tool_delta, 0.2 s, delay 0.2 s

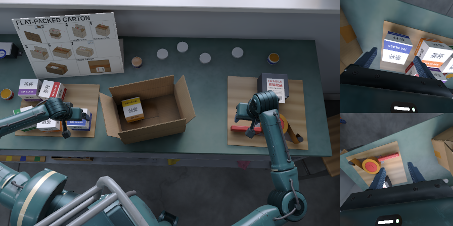R 281 1006 293, -1 100 2, -99 -1 12, 60. L -400 1143 342, -1 99 13, -100 -2 2, 100. Base. Camera 1265, 0 95 30, 100 0 0

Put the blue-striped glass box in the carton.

R500500500 L501501532500500500500 B500500500
